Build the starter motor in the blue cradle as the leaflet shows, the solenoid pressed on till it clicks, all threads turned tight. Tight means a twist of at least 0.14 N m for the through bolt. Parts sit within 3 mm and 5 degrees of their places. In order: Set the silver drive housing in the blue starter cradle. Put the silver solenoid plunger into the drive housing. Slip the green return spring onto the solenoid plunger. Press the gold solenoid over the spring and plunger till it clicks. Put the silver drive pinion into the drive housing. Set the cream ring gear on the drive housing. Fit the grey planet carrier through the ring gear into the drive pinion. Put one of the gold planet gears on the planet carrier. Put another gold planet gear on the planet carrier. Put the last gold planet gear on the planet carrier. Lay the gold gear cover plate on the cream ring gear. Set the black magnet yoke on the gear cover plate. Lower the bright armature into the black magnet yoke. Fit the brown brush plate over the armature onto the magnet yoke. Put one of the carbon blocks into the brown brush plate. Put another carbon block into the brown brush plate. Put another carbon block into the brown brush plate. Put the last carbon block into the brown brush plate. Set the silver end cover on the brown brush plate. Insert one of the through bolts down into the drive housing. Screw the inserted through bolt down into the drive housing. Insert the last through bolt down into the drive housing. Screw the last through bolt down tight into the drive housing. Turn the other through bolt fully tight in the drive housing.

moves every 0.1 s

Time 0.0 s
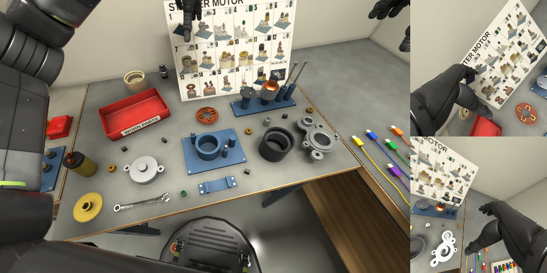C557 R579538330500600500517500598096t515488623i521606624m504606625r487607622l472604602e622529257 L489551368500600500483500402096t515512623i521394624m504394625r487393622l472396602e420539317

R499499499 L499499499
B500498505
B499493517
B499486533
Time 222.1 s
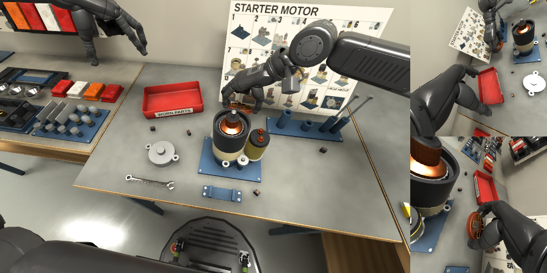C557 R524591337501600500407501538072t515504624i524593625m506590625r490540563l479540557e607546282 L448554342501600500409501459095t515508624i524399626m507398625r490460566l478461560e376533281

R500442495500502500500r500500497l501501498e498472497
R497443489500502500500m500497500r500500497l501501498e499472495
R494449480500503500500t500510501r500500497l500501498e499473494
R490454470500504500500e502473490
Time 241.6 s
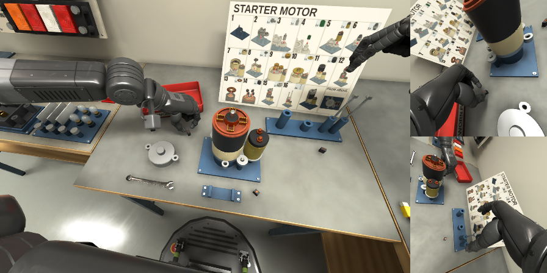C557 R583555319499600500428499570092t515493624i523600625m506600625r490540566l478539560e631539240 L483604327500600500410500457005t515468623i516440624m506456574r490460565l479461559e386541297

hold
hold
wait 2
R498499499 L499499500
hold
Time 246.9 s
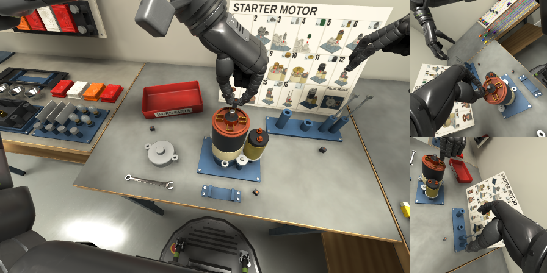C557 R583554319499600500428499570092t515493624i523600625m506600625r490540566l478539560e631538240 L512561310500600500402500518000t515462625i516442626m506456567r490459560l479459554e412521309

L498501499500500499500
hold
L499499499t502492498i501507498m500500499r500499499
hold
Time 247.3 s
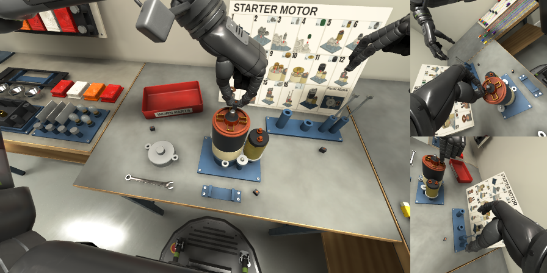C557 R583554319499600500428499570092t515493624i523600625m506600625r490540566l478539560e631538240 L512561310501600500402501518000t515462625i516442626m506456567r490459560l479459554e412522309

L497500500499499500500
L496500501499499499500
L496500501
hold
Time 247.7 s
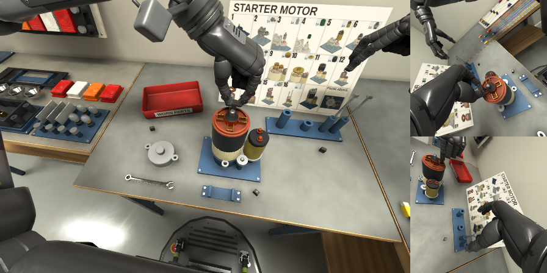C557 R583554319499600500428499570092t515493624i523600625m506600625r490540566l478539560e631538240 L512562311502600499401502517000t515462625i516442626m506456566r490458559l479459554e411522308

hold
hold
L499503499
L498506499500501499500
L498508499
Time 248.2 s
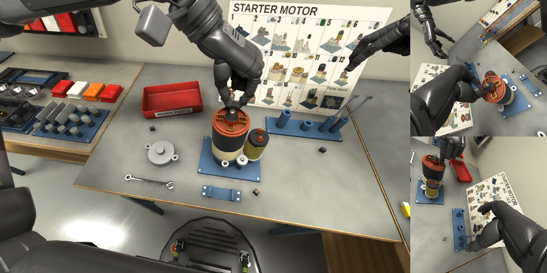C557 R583554319499600500428499570092t515493624i523600625m506600625r490540566l478539560e631538240 L511563311502600499402502517000t515462625i516442626m506456566r490458559l479459554e410523309

L498506499
L499504499
hold
hold
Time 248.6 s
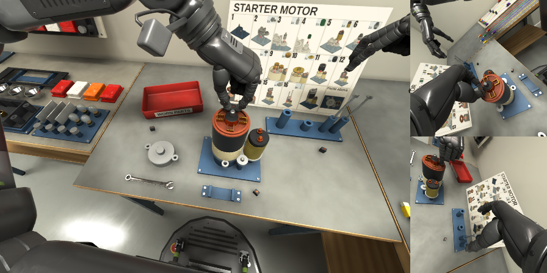C557 R583554319499600500428499570092t515493624i523600625m506600625r490540566l478539560e631538240 L511565311502600499402502518000t515462625i516442626m506456566r490458559l479459554e410525309

hold
Lt501496499i501504499
Lt500499500i500501500
Lt500501500i500499500
Lt500502500i500498500
Lt500502500i500498500
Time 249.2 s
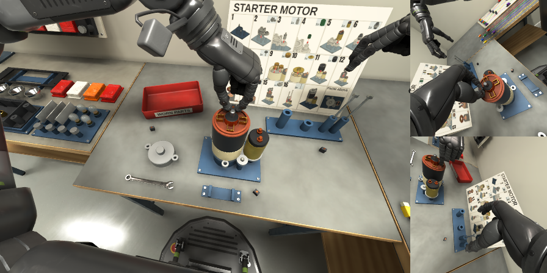C557 R583554319499600500428499570092t515493624i523600625m506600625r490540566l478539560e631538240 L511565311502600499402502518000t515463625i516441626m506456566r490458559l479459554e410525309

Lt500503500i499497500
Lt500506499i499495499m500500502r500500502l500500502
Lt500505499i499498499m500501505r500502503l500501504
Lt500503499r500502504
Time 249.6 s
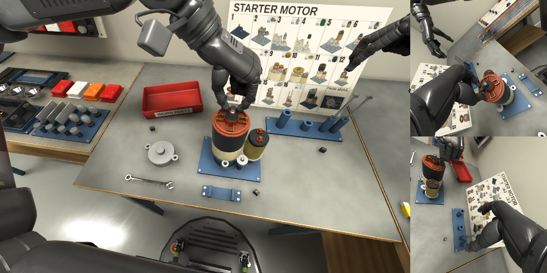C557 R583554319499600500428499570092t515493624i523600625m506600625r490540566l478539560e631538240 L511565311502600499402502518007t515468625i515437625m506456568r490459561l478459555e410525309

Lm500500505r500502503l500502503
L499496499m500500502r500500502l500501502
L499491499m500500502r500500502
L499488499m500500502l501500501
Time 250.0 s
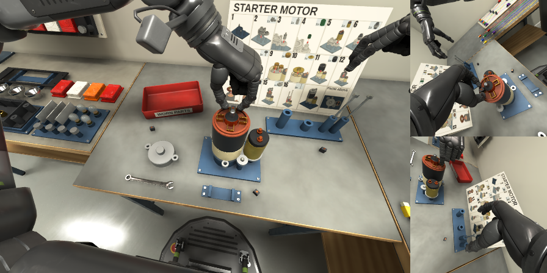C557 R583554319499600500428500570092t515493624i523600625m506600625r490540566l478539560e631538240 L511564311502600499402502518007t515469624i515437625m506457572r490460564l478461559e410524309

L499487499r500500502
L499490499
hold
hold
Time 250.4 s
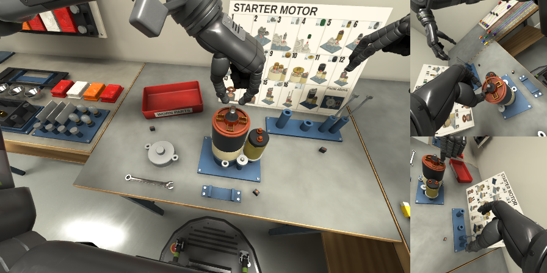C557 R583554319499600500428499570092t515493624i523600625m506600625r490540566l478539560e631538240 L511560311502600499402502518007t515469624i515437625m507457574r491460566l479461559e411523309

hold
L500490497500497500500t500503500i500498500e501490496
L502482492500494500500
L508484483500489500500i500498500
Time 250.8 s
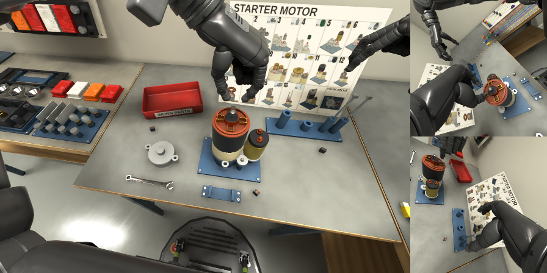C557 R583555319499600500428500570092t515493624i523600625m506600625r490540566l478539560e631538240 L512556309502600499401502512010t515471624i515436625m506457574r490460566l479461559e411520307

L512494475500485500500
L516501469500483500500
L518504466500482500500e516464484
L518506465500481500500
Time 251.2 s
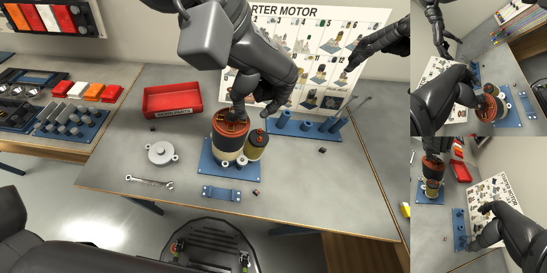C557 R583555319499600500428500570092t515493624i523600625m506600625r490540566l478539560e631538240 L520557297502600500401502487011t515472624i515435625m506457574r490460566l479461559e415508303

L517507466500481500500
L516511469500481500500
L514515473500482500500
L512522476499483500500e536476482
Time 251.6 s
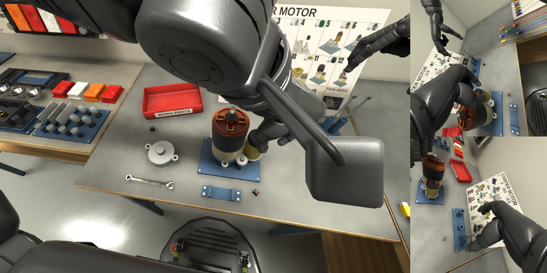C557 R583555319499600500428500570092t515493624i523600625m506600625r490540566l478539560e631538240 L526563285501600501407501463011t515472624i515435625m506457574r490460566l479461559e427493293

L510529478499484500500e539485489
L508540483500485500500e543499504
L505547489500487500500e545508511
L502551494500489499500
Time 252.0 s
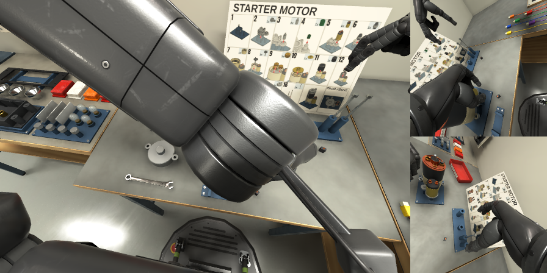C557 R583554319499600500428499570092t515493624i523600625m506600625r490540566l478539560e631538240 L529580279500600500416500445011t515472624i515435625m506457574r490460566l479461559e444490293

L500551498500490499500
L499550499500491500500
L499544499500492500500e535538527
L499534499500493500500e523542529
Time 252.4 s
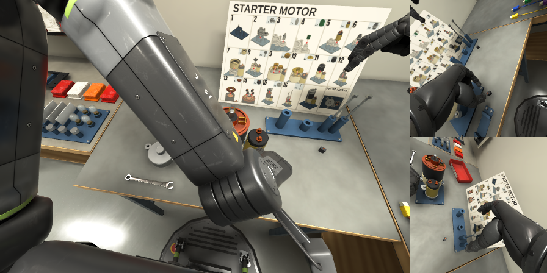C557 R582555319499600500428499570092t515493624i523600625m506600625r490540566l478539560e631538241 L529600279500600500423500436011t515472624i515435625m506457574r490460566l479461559e460501301

L499522500500495499500e513537523
L499511500e506521512
hold
hold
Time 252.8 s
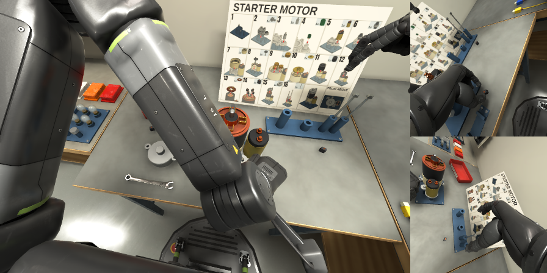C557 R582554319499600500428500570092t515493624i523600625m506600625r490540566l478539560e631538240 L529604278501600500426501433011t515472624i515435625m506457574r490460566l479461559e463511307

hold
hold
L498507501500501501500e501514508
L497515502e500525515
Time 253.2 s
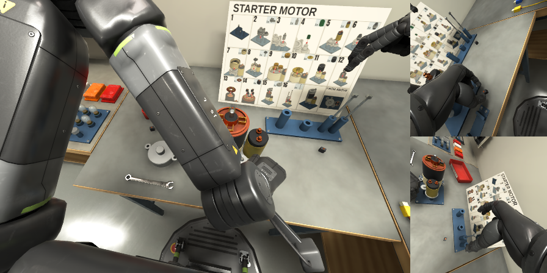C557 R582555319499600500428499570092t515493624i523600625m506600625r490540566l478539560e631538240 L529605279500600500425500434011t515472624i515435625m506457574r490460566l479461559e463513308

L497516501e500527515
L498512500500501500500e501522510
L499505499e501512505
hold
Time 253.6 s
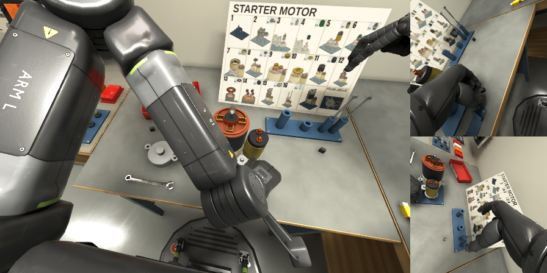C557 R582555319499600500428499570092t515493624i523600625m506600625r490540566l478539560e631538240 L529611279500600500424500434011t515472624i515435625m506457574r490460566l479461559e463522313

L499500499
hold
hold
Lt500495500i500504500
hold
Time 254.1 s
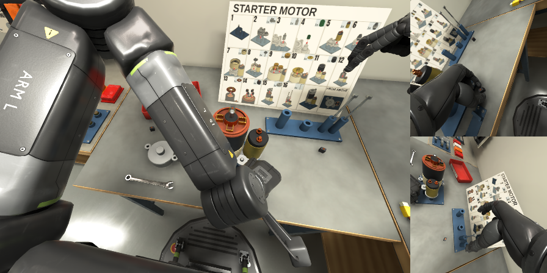C557 R582555319499600500428500570092t515493624i523600625m506600625r490540566l478539560e631538240 L529611279500600500424500434008t515470624i515437625m506457574r490460566l479461559e463522313

Lt500495500i500504500
Lt500496500i500504500
Lt500496500i501504500
Lt500496500i501505500
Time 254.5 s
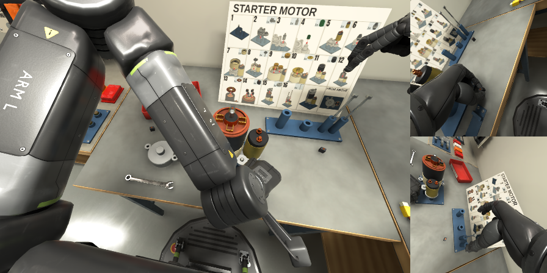C557 R582555319499600500428499570092t515493624i523600625m506600625r490540566l478539560e631538240 L529611279500600500424500434001t515465624i516442625m506457574r490460566l479461559e463522313

Lt500496500i501505500
Lt500499500i500501500
Lt500495498i500504498m500500499r500499499l500500499
Lt500494498i500505498m500500497r500500497l500500498
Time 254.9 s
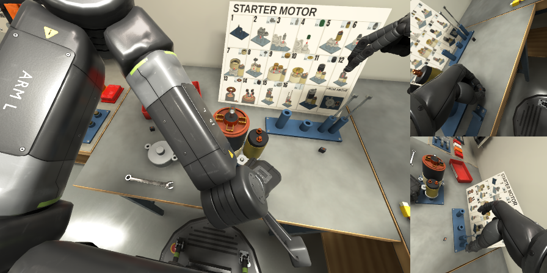C557 R582555319499600500428499570092t515493624i523600625m506600625r490540566l478539560e631538240 L529611279500600500424500434000t515464624i516443625m506456574r491460565l479461559e463522313

Lt501493498i501507498l500500497
Lm500500497r500500497
Lm500500497r500500497l500500498
Li501506498m500500497l500499498
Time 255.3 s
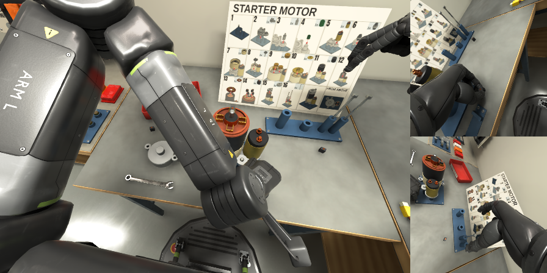C557 R582555319499600500428499570092t515493624i523600625m506600625r490540566l478539560e631538240 L529611279500600500424500434000t515463624i516443626m507456570r491460561l479461556e463522313

Lm500500497r499499498
L499497499
L499488498500502500500
L498476496500504500500m500500498r500499499l500499499
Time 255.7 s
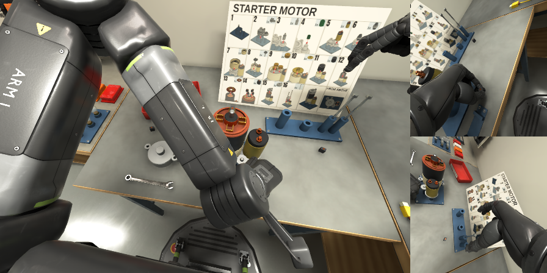C557 R582555319499600500428499570092t515493624i523600625m506600625r490540566l478539560e631538240 L529609279499600500424500435000t515463624i516444625m507456568r490459560l478460555e462521313

L494462492500509500500
L491452487500513500500e468465487
L490447484500516500500e462463484
L490447483500516500500e461469483
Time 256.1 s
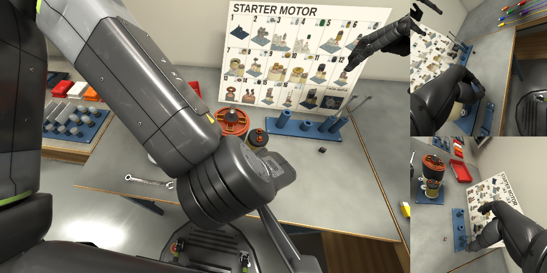C557 R582555319499600500428499570092t515493624i523600625m506600625r490540566l478539560e631538240 L526589274499600501413500451000t515463624i516444625m507456566r490459559l478459554e450508308

L490446483500516500500e460476484
L490446484499516500500e460483486
L489448490499517500500
L487453499499519500500
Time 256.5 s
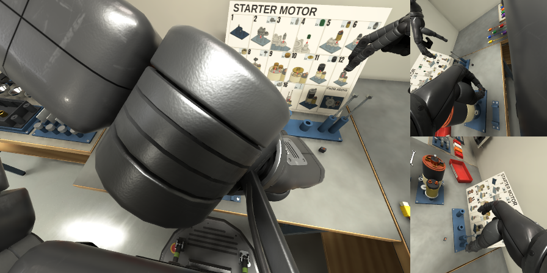C557 R583554319499600500428499570092t515493624i523600625m506600625r490540566l478539560e631538240 L522567269500600501404500473000t515463624i516444625m507456566r490459559l478459554e434500302

L485463516499519500500
L483475532500519500500
L482488545500518500500
L483496550500518500500
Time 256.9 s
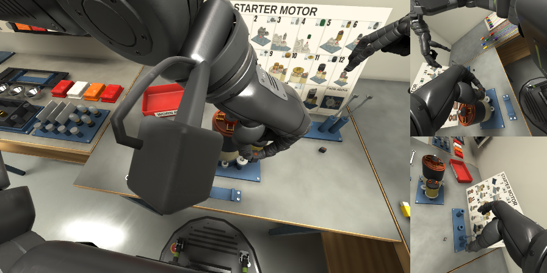C557 R583554319499600500428499570092t515493624i523600625m506600625r490540566l478539560e631538240 L516558283500600500400500498000t515463624i516444625m507456566r490459559l478459554e418513307

L483500551500516500500e478538510
L485501546501515500500
L489505531501511500500
L494509516501508500500
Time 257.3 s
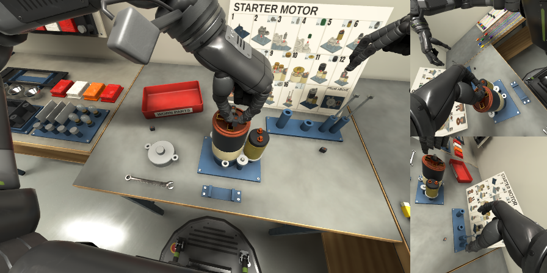C557 R583554319499600500428499570092t515493624i523600625m506600625r490540566l478539560e631538240 L511559298501600499401501515000t515463624i516444625m507456566r490459559l478459554e411527310

L497507505
hold
hold
L499500499
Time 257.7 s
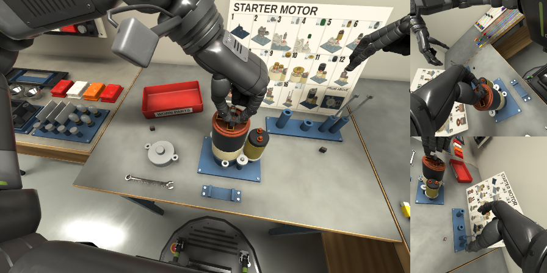C557 R583554319499600500428499570092t515493624i523600625m506600625r490540566l478539560e631538240 L510561300500600500402500519000t515463624i516444625m507456566r490459559l478459554e411529311

hold
hold
L497499500
L496499501500499499500
hold
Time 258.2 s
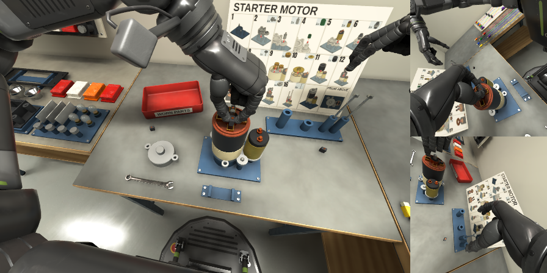C557 R583554319499600500428499570092t515493624i523600625m506600625r490540566l478539560e631538240 L510561300501600500402501518000t515463624i516444625m507456566r490459559l478459554e410529311

L498500500
hold
hold
hold
L499502499
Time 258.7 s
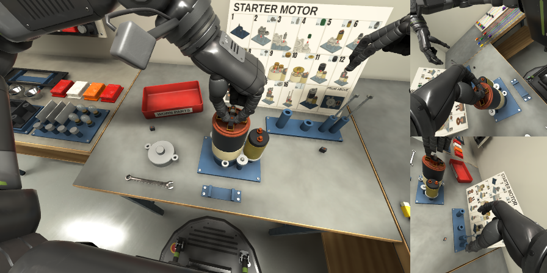C557 R583554319499600500428499570092t515493624i523600625m506600625r490540566l478539560e631538240 L510562300501600500402501518000t515463624i516444625m507456566r490459559l478459554e410530311

L499506499499501499500
L499508499
L499507500
hold
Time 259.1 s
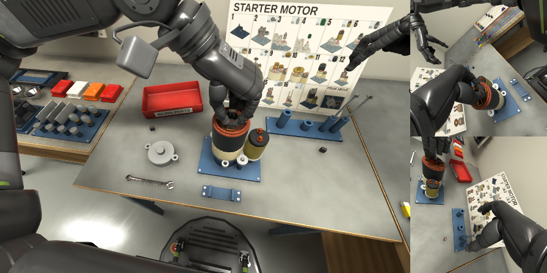C557 R583554319499600500428500570092t515493624i523600625m506600625r490540566l478539560e631538240 L510565300502600499402502519000t515463624i516444625m507456566r490459559l478459554e410532311

hold
L498499499
hold
hold
L499499499
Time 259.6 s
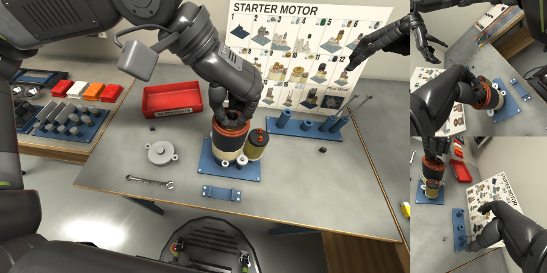C557 R583554319499600500428499570092t515493624i523600625m506600625r490540566l478539560e631538240 L510565300502600499402502519000t515463624i516444625m507456566r490459559l478459554e409532311

Lt500495499i500504499
Lt500498500i500501500
Lt500501500i500499500
Li500499500
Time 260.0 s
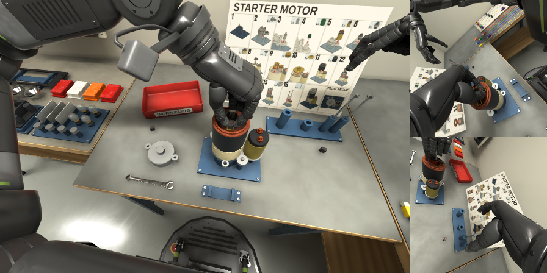C557 R583554319499600500428499570092t515493624i523600625m506600625r490540566l478539560e631538240 L510565300502600499402502519000t515464625i516443626m507456566r490459559l478459554e409532311

Lt500502500i500498500
Lt500503500i500498500
Lt500504500i499496500
Lm500500502r500500502l500500502
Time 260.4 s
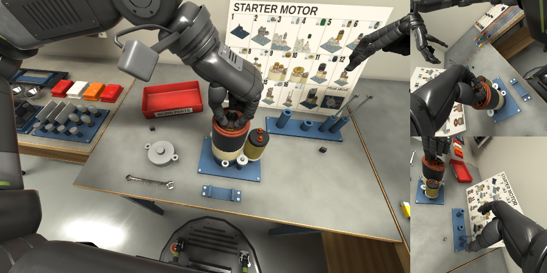C557 R583554319499600500428499570092t515493624i523600625m506600625r490540566l478539560e631538240 L510565300502600499402502519004t515467625i516440626m507456566r490459559l478459554e409532311

Lm500499504r500500503l501502503
Lr500500503l500501503
Lm499499504r500500503l501501503
L499494499l500501502
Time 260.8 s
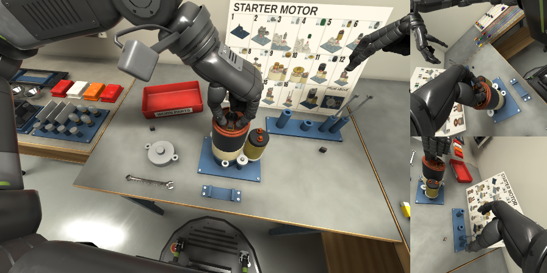C557 R583554319499600500428499570092t515493624i523600625m506600625r490540566l478539560e631538240 L510565300502600499402502519007t515469625i515438626m507455570r490459563l478460557e409532311

L499489499r500500502l501501502
L499487499m500500502r500500502
L499489499
L499493499r500501501l500500501
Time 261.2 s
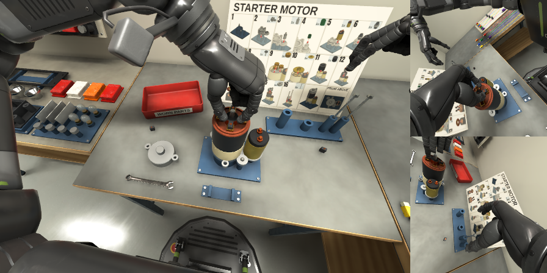C557 R583554319499600500428499570092t515493624i523600625m506600625r490540566l478539560e631538240 L510561300502600499402502519007t515469625i515438626m506455573r490459565l479461559e410530311

Lm500501501r500501501
hold
Lm500501501
hold
Rm500499500
Rt500499500i498502500m499486499
Rt500497499i495504499m498458484
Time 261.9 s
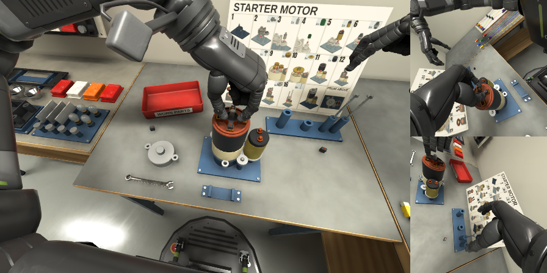C557 R583554319499600500428499570091t515493624i523601625m506597625r490540566l478539560e631538240 L510560300502600499402502519007t515469625i515438626m506456574r490460566l479461560e410530311

Rt500496499i493504499m499448461
Rt500496499i494503499m501461454
Rm502484465
hold
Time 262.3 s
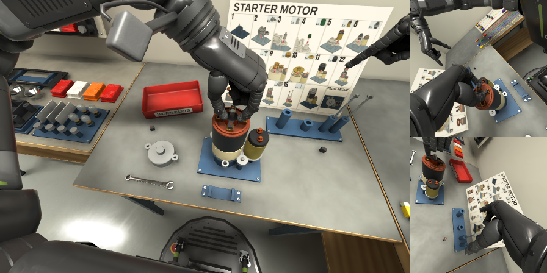C557 R583554319499600500428499570072t515488623i516605624m506545580r490540566l478539560e631538240 L510560300502600499402502519007t515469625i515438626m506456574r490460566l479461560e410530311

hold
hold
R499499498500504500500t500505501i499495501 L495488502500498500500e497493496
R499500496500508500500t500510501i499489501 L489479506500495500500e491489492
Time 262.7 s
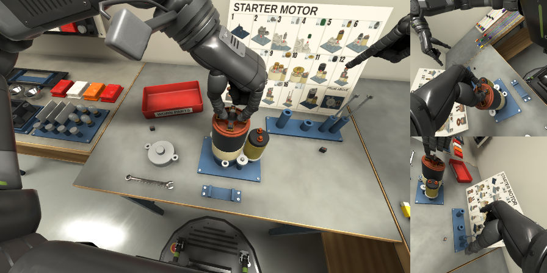C557 R583554319499600500430500571069t515489623i515602625m507544575r490540566l478539560e631538239 L509559300502600499402502518007t515469625i515438626m506456574r490460566l479461560e410529311

R500502494500512499500t500512501i500488501 L475480515500492500500e479494487
R500503493500516500500t500513500 L461488524500489500500
R499503493500518500500t500512500i500492499 L452494531500487500500
R499504493500519500500t500512500i500490500 L450497532500487501500
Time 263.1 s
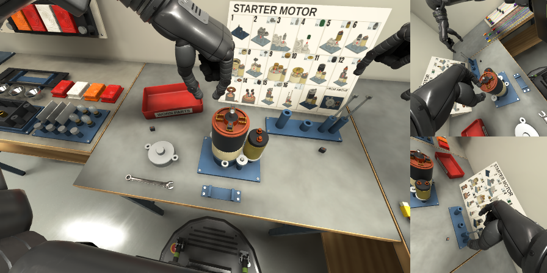C557 R583556317499600500446500584047t515505624i515589626m507544575r490540566l478539560e632539235 L496554310502600499400502503007t515469625i515438626m506456574r490460566l479461560e398530304

R500504493500519500500t500513500i500490500 L450497532500487501500e467510477
R501505493500520500500t500512500i500489500 L451496531500487501500e471508477
R500505493500519500500t500510500i500489500 L452496531501487501500e474509478
R500505494500519499500t500509500i500488500 L452497531501487501500e478509480
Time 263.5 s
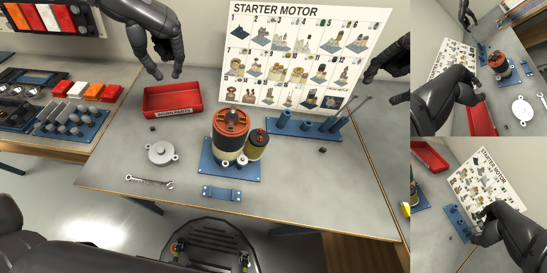C557 R584559314499600500471500596026t515519624i515576626m507544575r490540566l478539560e633539232 L476552323501600499401501485007t515469625i515438626m506456574r490460566l479461560e385535295

R500505494500519499500t500508500i500494500 L451497532500487501500e481508481
R500506494500520500500t500504500i500493500 L451497532500488500500e484507483
R500509494500520500500t500503500 L454497530500488500500
R500512493500519500500t500500499i500497500 L459498527501489501500
